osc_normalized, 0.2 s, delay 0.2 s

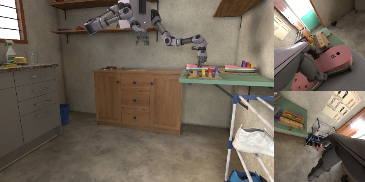R 411 -311 1102, 0 0 -100, 100 0 0, 96, tips 15 -12 123, 26 105 124, 5 106 125, -16 106 122, -40 102 103. L 615 176 924, -3 -4 -100, -54 84 -2, 54, tips 15 -11 124, 23 -78 126, 5 -82 125, -12 -43 56, -28 -40 51. Base. Camera 1391 -1272 1049, -72 66 -22, 68 73 0

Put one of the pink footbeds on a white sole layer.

[0.000, 0.000, 0.000, 0.000, 0.000, 0.000, -1.00, 0.000, 0.000, 0.000, 0.000, 0.000, 0.000, 0.000, 0.000, 0.000, 0.000, 0.000, 0.000, 0.000, 0.000, 0.000, 0.000, 0.000, 0.000, 0.000, 0.000, 0.000, -0.25, -0.001, 0.030, 0.000, 0.001, -0.025, 0.000, 0.000, -0.029, 0.001, 0.000, 0.000, 0.000, 0.000, 0.000, 0.000, 0.000, 0.000, 0.000]
